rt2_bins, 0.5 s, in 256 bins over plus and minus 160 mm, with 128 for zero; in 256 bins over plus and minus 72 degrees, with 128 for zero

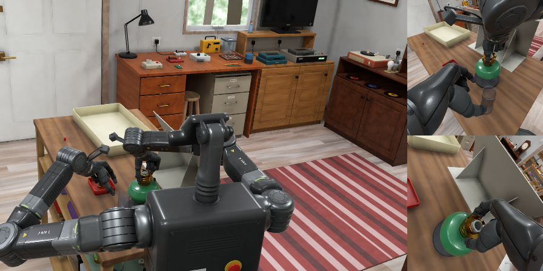R 554 38 155, 0 1 -100, 69 -72 0, 52, tips 16 14 124, 24 81 125, 7 81 125, -10 41 58, -22 41 53. L 439 174 191, -14 -52 -84, -97 26 -1, 39, tips 16 -10 124, 15 -83 125, 6 -43 74, -10 -40 66, -22 -39 60. Base. Camera -918 390 1049, 84 -33 -42, -32 -94 10

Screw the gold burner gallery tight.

0 127 128 128 128 128 110 107 128 119 128 129 133 128 128 135 128 128 127 129 128 127 129 128 128 128 128 128 128 153 128 128 128 128 128 128 128 128 128 128 128 128 128 128 128 128 128 128
